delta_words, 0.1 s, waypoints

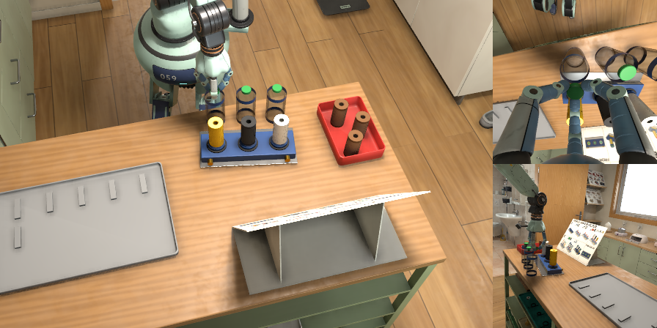R -76 1117 1016, 0 100 0, 89 0 -45, 23, tips 0 -18 147, 17 10 147, -18 10 147. Base. Camera 1276, 1 83 56, 100 -1 0

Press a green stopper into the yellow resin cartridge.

R right 3 up 20 near 53 tipaway 0 close 14t500505498i493496497m506496497 B500500500
